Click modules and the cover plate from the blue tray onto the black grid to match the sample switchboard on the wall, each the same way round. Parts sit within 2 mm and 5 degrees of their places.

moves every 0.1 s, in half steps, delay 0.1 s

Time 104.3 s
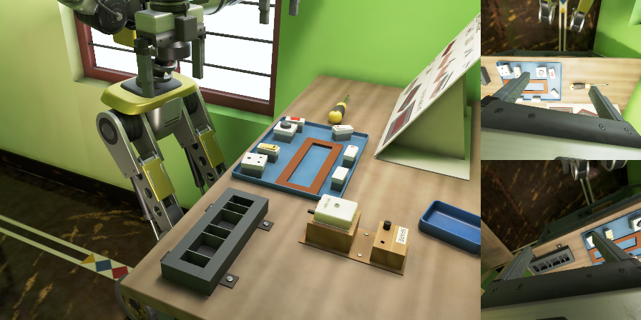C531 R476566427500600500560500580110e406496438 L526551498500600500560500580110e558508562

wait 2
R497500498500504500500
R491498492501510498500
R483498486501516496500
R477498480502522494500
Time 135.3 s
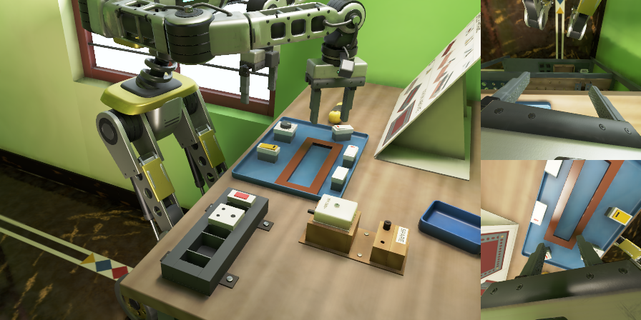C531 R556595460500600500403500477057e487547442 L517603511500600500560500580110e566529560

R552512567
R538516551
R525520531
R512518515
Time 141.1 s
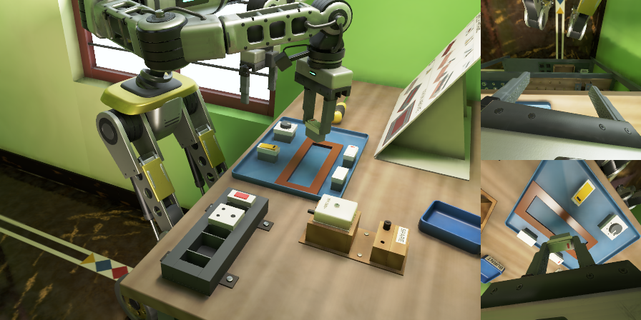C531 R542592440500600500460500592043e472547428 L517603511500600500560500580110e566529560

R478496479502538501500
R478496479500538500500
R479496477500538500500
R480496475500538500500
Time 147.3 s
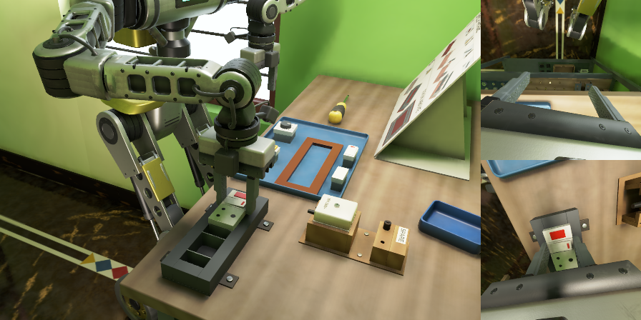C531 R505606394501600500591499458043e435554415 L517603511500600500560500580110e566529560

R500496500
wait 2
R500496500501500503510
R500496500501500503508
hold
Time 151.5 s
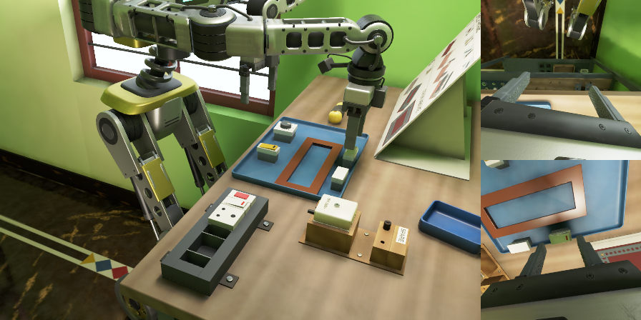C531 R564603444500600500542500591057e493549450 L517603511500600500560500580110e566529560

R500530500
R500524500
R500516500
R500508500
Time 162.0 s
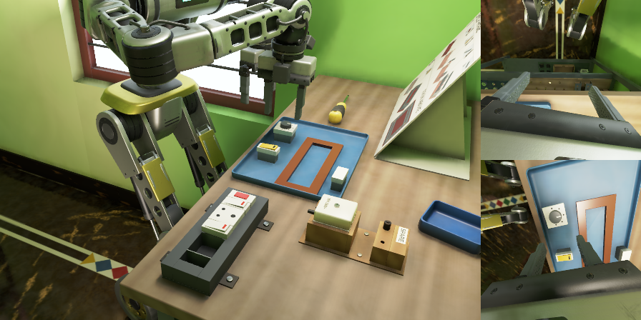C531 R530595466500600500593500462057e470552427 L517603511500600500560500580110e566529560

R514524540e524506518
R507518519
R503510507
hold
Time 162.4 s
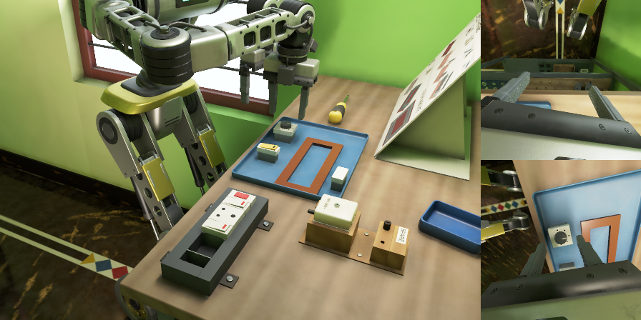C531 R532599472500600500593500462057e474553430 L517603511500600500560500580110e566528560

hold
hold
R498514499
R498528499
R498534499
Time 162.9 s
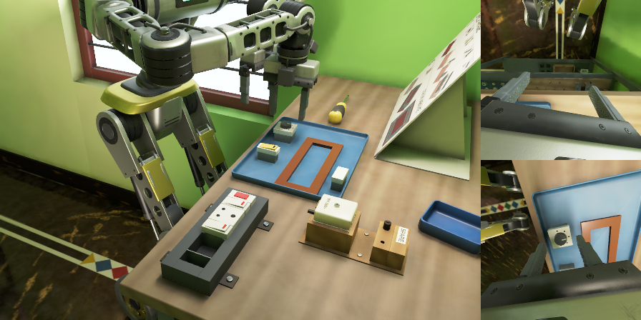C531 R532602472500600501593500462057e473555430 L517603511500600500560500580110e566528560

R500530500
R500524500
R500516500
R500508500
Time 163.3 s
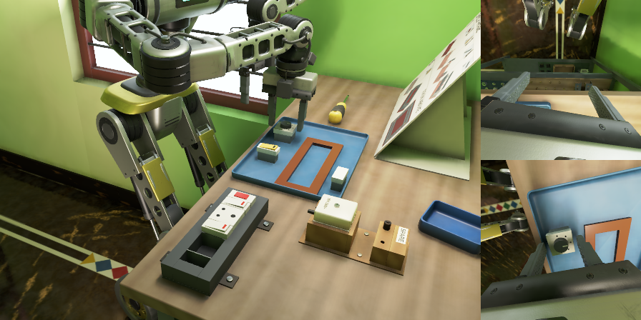C531 R532607471500600500593500463057e473558430 L517603511500600500560500580110e566528560

hold
hold
R500500500500500500460
R500500500500500500460
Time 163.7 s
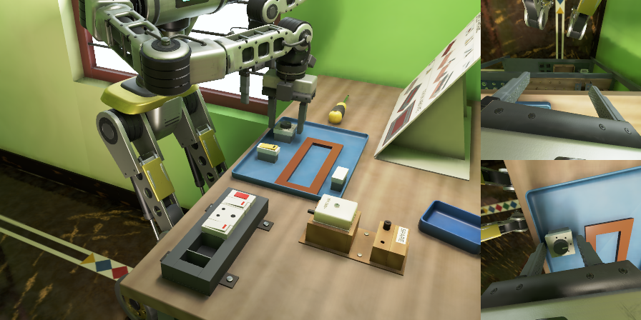C531 R532608471500600500593500462044e473558430 L517603511500600500560500580110e566528560

R500500500500500500460
R500500500500500500490
R500498500500500500490
R500490500500500500490
R500480500
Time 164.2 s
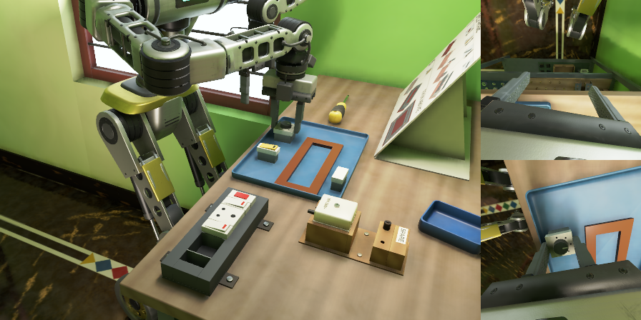C531 R532607471500600500593500462043e473558430 L517603511500600500560500580110e566528560

R500468500
R500460500
R500460500
R500468500
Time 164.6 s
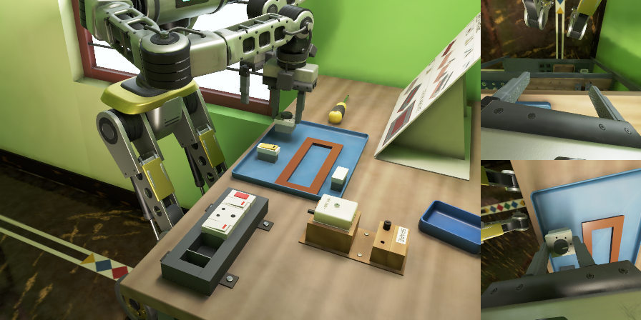C531 R532600471500600500593500462043e473554430 L517603511500600500560500580110e566528560

R500482500
R500494500
hold
hold
R494490484
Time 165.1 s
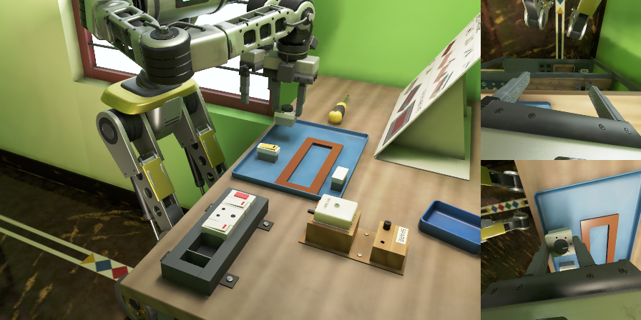C531 R532597471500600500593500462043e474553430 L517603511500600500560500580110e566528560

R486478462
R478472435e456482469
R472474415e446482465
R468478403e438486464
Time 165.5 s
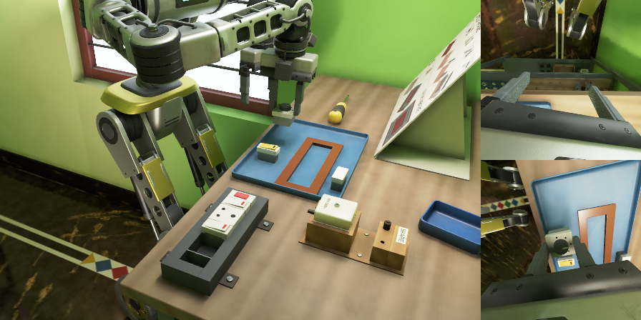C531 R529593462500600500593500462043e466550424 L517603511500600500560500580110e566528560

R470484397499502502500e437492468
R475490393e443490474
R476498391500502500500
R473502392500502500500
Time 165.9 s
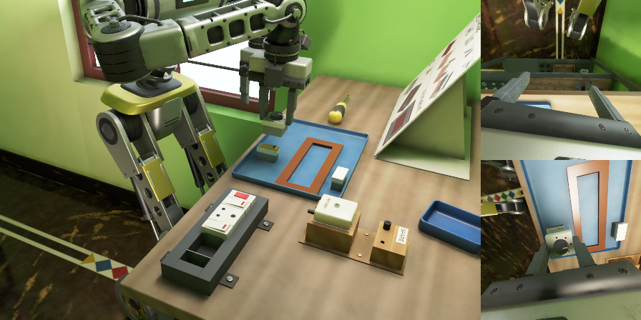C531 R522590436500600501592500461043e453548419 L517603511500600500560500580110e566529560

R470500392
R467498393497502501500
R464496395
R461494396500502500500
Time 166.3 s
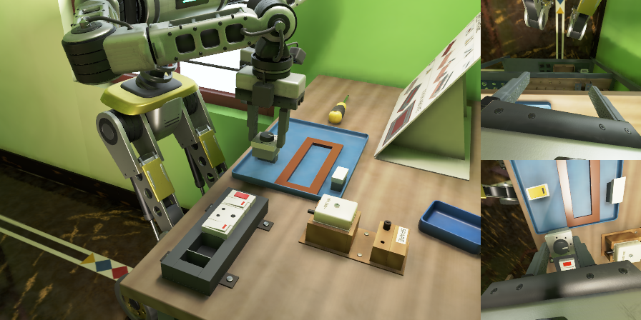C531 R516590416500600500592500460043e444548416 L517603511500600500560500580110e566529560

R460494397500502500500
R458496396e474486495
R455498397498502499500
R451502399
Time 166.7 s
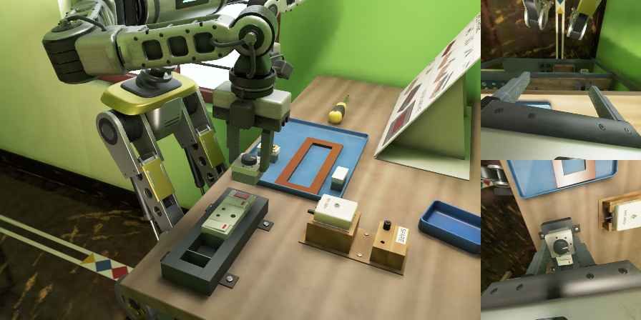C531 R506589391500600500591500459043e439546415 L517603511500600500560500580110e566529560

R450512405500502500500
R451522418499502502500
R457530434
R472534458
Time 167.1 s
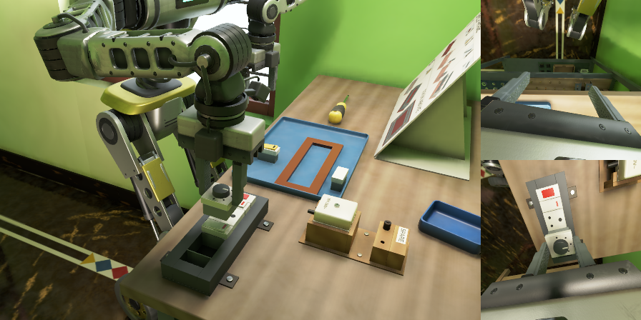C531 R497592375500600500591500458043e437547415 L517603511500600500560500580110e566529560

R489532481
R497520493
R500506500
hold
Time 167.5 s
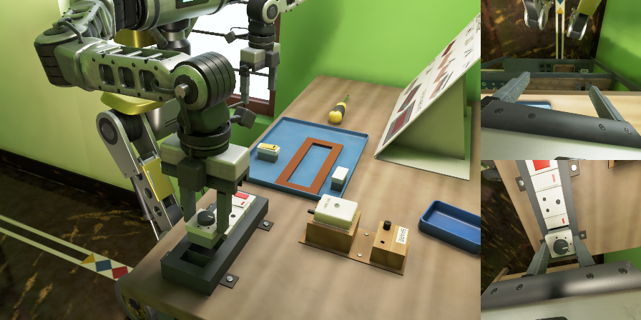C531 R494597371500600500591500458043e437549415 L517603511500600500560500580110e566529560

hold
R500508500
R500516500
R500516500
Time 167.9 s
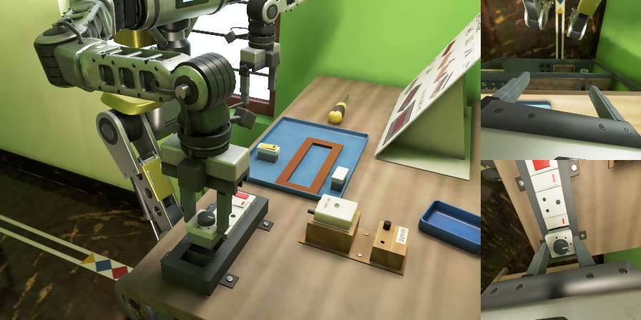C531 R494599371500600500591500458043e437550415 L517603511500600500560500580110e566529560

R500512500
R500510500
R500512500
R500514500
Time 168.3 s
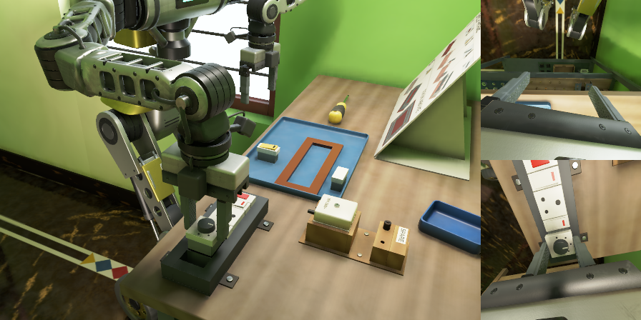C531 R494601371500600500591500458043e437551415 L517603511500600500560500580110e566529560

R500516500
R500518500
R500516500
hold
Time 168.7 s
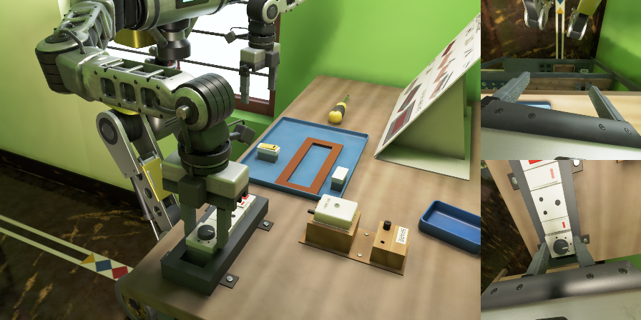C531 R494605371500600500591500458043e437552415 L517603511500600500560500580110e566529560

R502502501
hold
hold
R500512500
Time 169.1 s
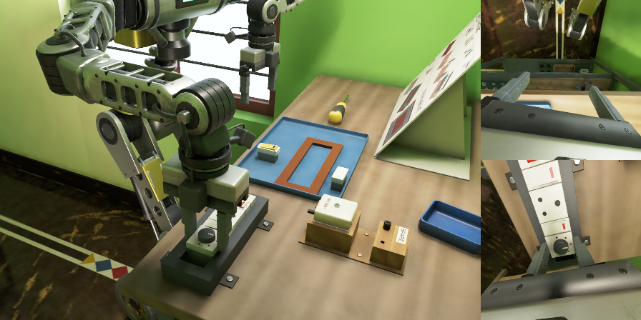C531 R494606371500600500591500458043e437553415 L517603511500600500560500580110e566529560

R500522500
R500528500
R500534500
R500534500
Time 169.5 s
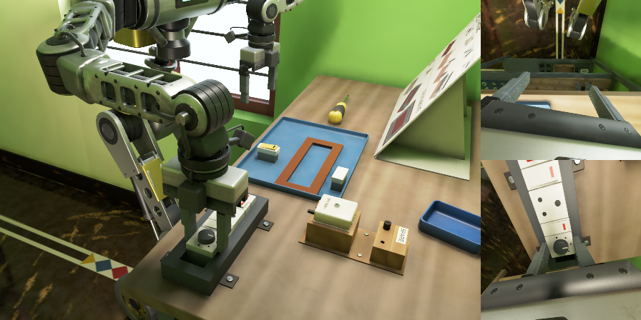C531 R494606371500600499591500458043e437553415 L517603511500600500560500580110e566529560

R500532500
R500522500
R500512500
R500502500e498492499
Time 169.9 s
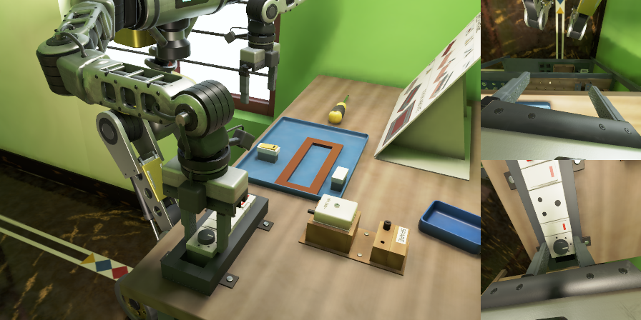C531 R494606371500600499591500458043e437553415 L517604511500600500560500580110e566529560

R500496500
hold
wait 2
R500496500502500501510
R500496500502500501508
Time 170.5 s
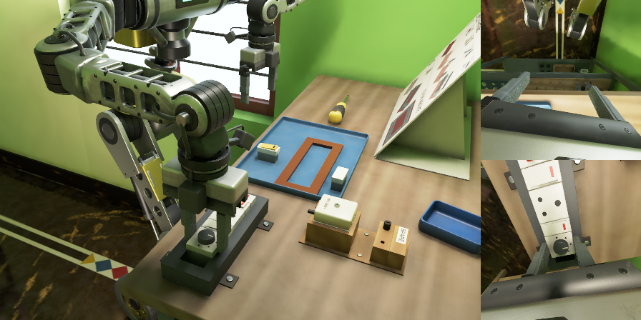C531 R494606371500600499591500458043e436552415 L517603511500600500560500580110e566529560

R500496500
hold
R502490501
R502468501500498500500
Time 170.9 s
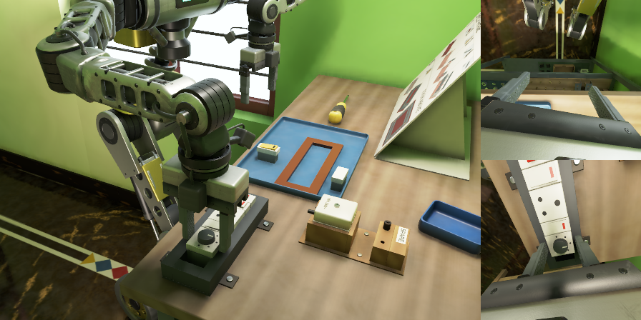C531 R494605371500600500591500458051e437552415 L517603511500600500560500580110e566529560

R507450507500492500500
R514442519500480500500
R525446531500472500500
R533454538500466500500
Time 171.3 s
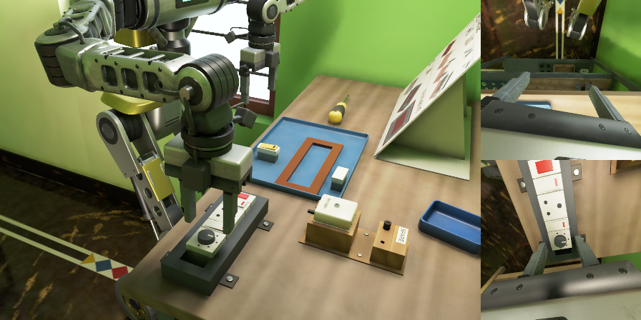C531 R497594375500600500595500470051e438548415 L517603511500600500560500580110e566529560

R538464541500464500503
R541472543500464500500
R543480545500464500500
R545486544500464500500
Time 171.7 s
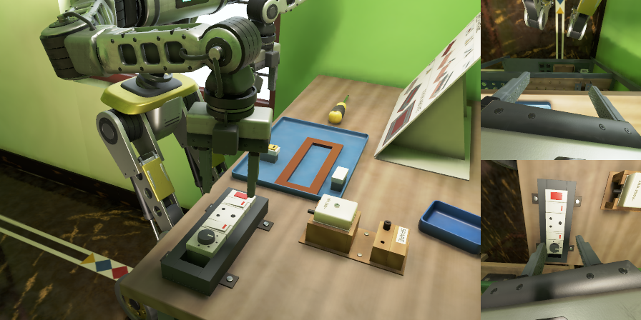C531 R504588383500600500600500493054e442546416 L517603511500600500560500580110e566529560

R547490545500462500503e531488508
R549494546500464500500
R550498544500464500500
R551500543502464501500
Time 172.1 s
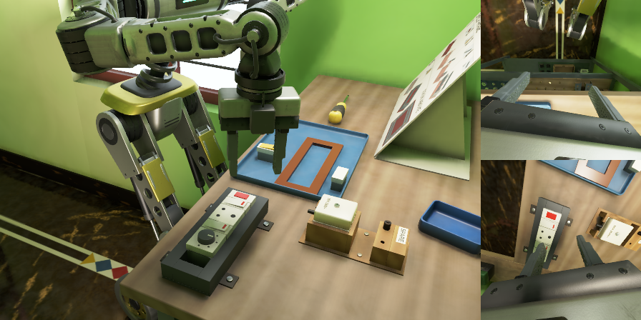C531 R514586392500600499598500520057e449544417 L517603511500600500560500580110e566529560

R552500541502464501500
R552500541501464498500
R554498538501464498500
R556498534500464500500
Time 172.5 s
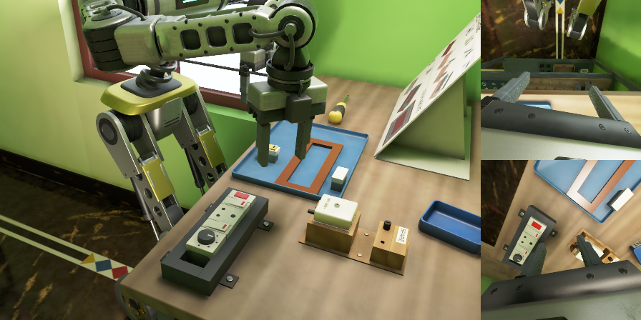C531 R527586402500600500588500548057e459544421 L517603511500600500560500580110e566529560

R557498533500464500500
R556502534498464499500
R555510533498464499500
R554518535500464500500
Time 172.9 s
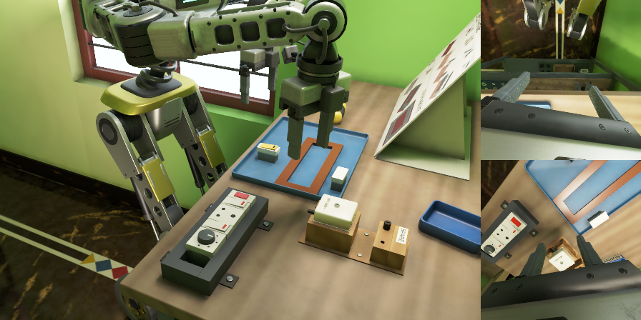C531 R538586408500600500574500567057e470543427 L517603511500600500560500580110e566529560

R550524537500464500500
R544528538500464500500
R541532539500466500500
R541538539500474500500e539510532
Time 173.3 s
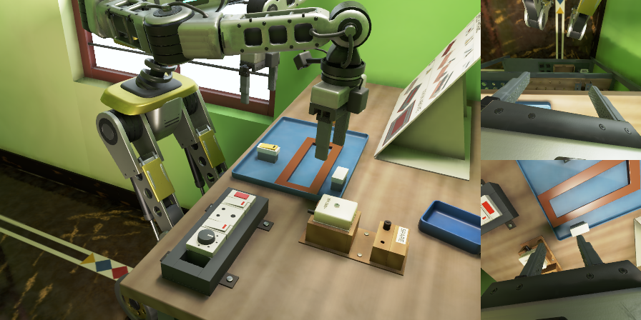C531 R549592417500600500551500586057e479546434 L517603511500600500560500580110e566529560

R536538533500484500500e530508531
R523534520
R511524509501498498500
R503512502
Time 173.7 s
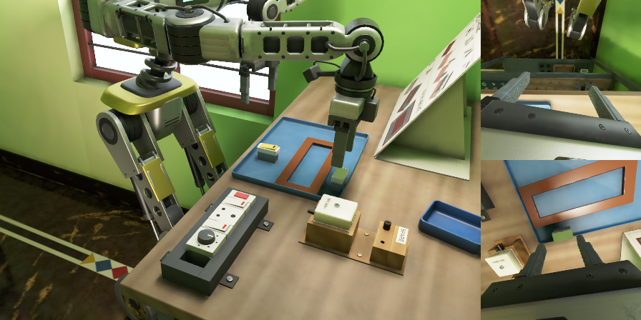C531 R554599422499600500544500590057e484548439 L517603511500600500560500580110e566529560

hold
hold
R500512500
R500526500
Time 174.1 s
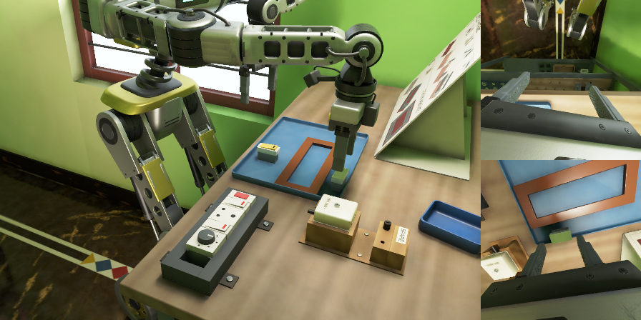C531 R554601422500600501544499590057e484548439 L517603511500600500560500580110e566529560

R500534500
R500532500
R500526500
R500516500
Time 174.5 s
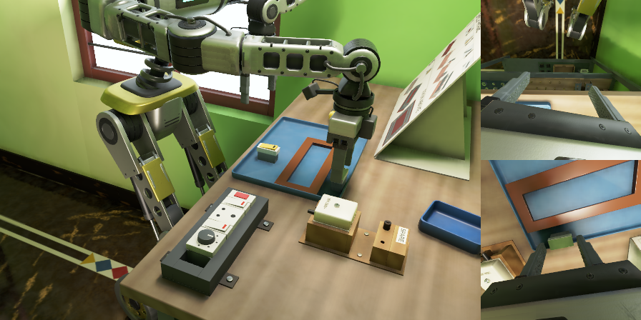C531 R554607422500600500544500590057e484552439 L517603511500600500560500580110e566529560

R502508501
hold
hold
hold
R500500500500500500460
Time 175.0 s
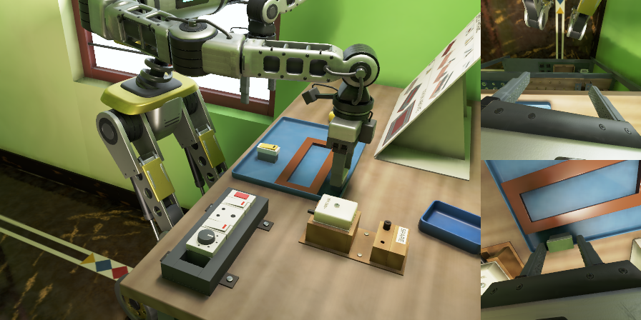C531 R554608423500600500544500590057e484552440 L517603511500600500560500580110e566529560

R500500500500500500460
R500500500500500500460
R500500500500500500490
R500494500500500500490
R500484500500500500490
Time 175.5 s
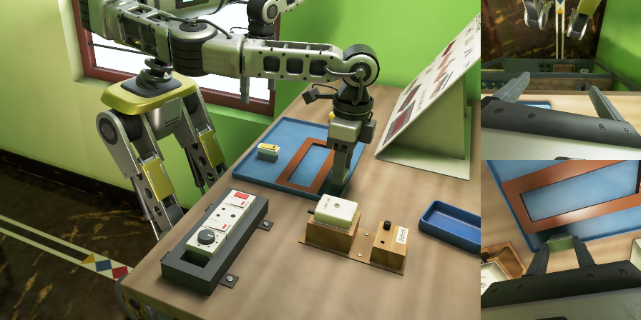C531 R554608423500600500544500590043e484552440 L517603511500600500560500580110e566529560

R500472500
R498464499
R500460500
R500464500
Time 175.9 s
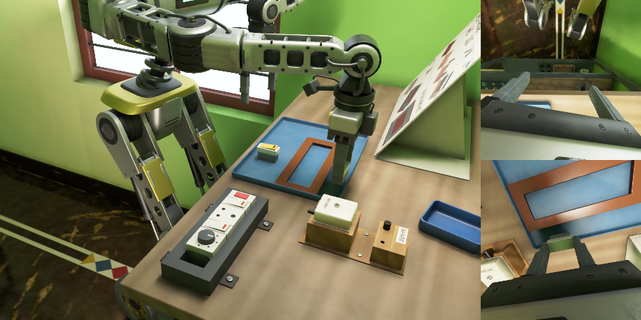C531 R554602422500600500544500590043e484549439 L517603511500600500560500580110e566529560

R500474500
R500488500
hold
hold
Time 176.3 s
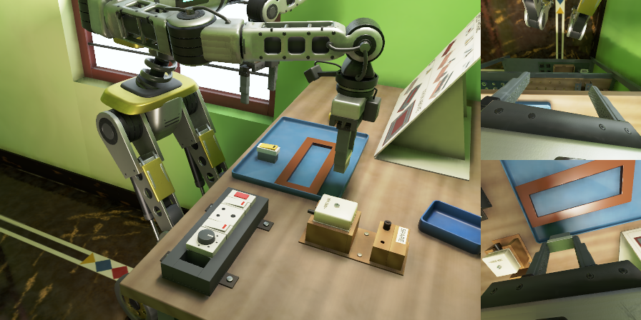C531 R554597422500600500544499590043e484547439 L517603511500600500560500580110e566529560

hold
R486486496
R471472490499504502500
R453470477500514500500
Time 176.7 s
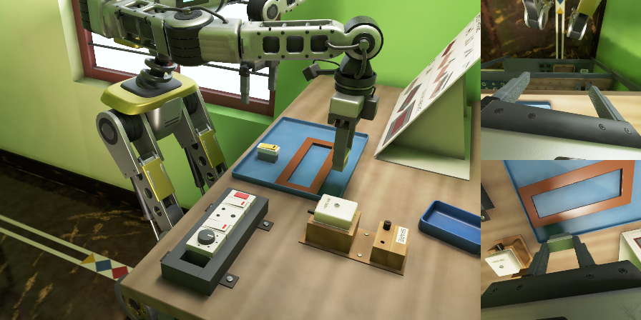C531 R550594421500600500546500589043e481546436 L517603511500600500560500580110e566529560

R444478468500524500500e443492448
R443488460500532500500e443496456
R448494459500536500500e449500464
R450500456502536501500e455504470
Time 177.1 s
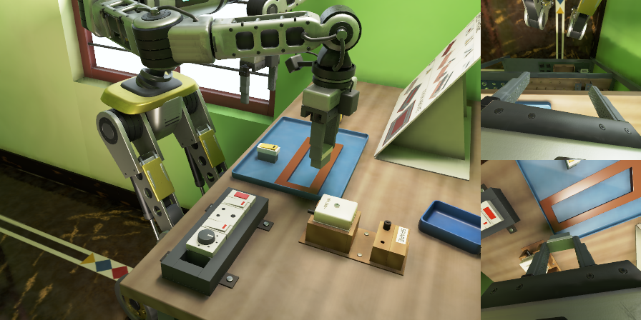C531 R540591414500600500563500578043e469546426 L517604511500600500560500580110e566529560

R452500452500536500500e460500474
R454502450500536500500
R454502450500536500500
R452500452500536500500
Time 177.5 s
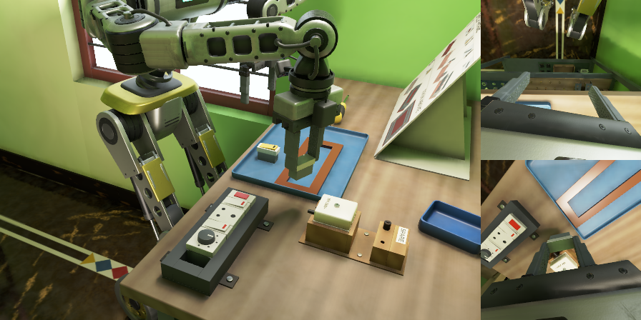C531 R530592404500600500581500558043e461546422 L517603511500600500560500580110e566529560

R452498452500536500500
R452494452500536500500
R452494452499536502500
R453490455499536502500
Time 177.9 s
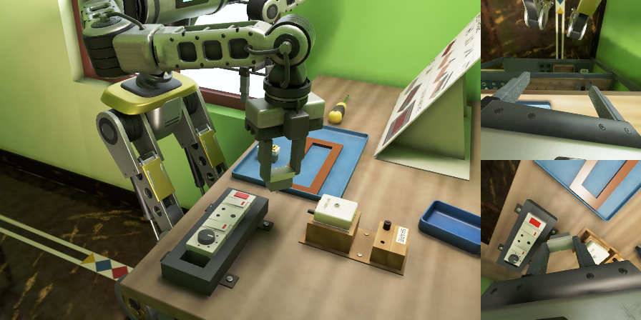C531 R518590392500600500595500531043e453547418 L517603511500600500560500580110e566529560

R452488457500536500500
R450486456500538500500
R450486455500538500500e470488495
R453486455500536500500e476486494
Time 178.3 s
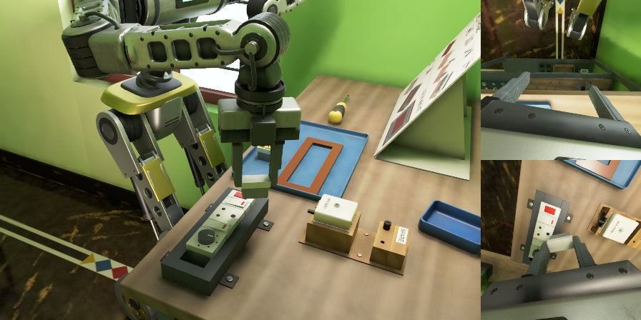C531 R509588384500600500600500507043e446545416 L517603511500600500560500580110e566528560

R453488455500536500500
R451492454500536500500
R451498454500536500500
R454508453500536500500
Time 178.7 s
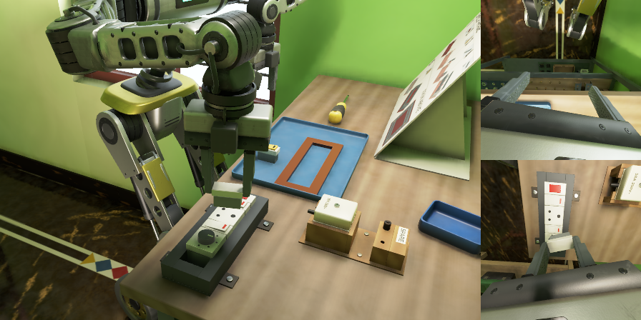C531 R499586374500600500598500480043e441544416 L517603511500600500560500580110e566529560

R459518454500534500500
R465534455500528500500
R470544461500522500500
R483544475497512501500
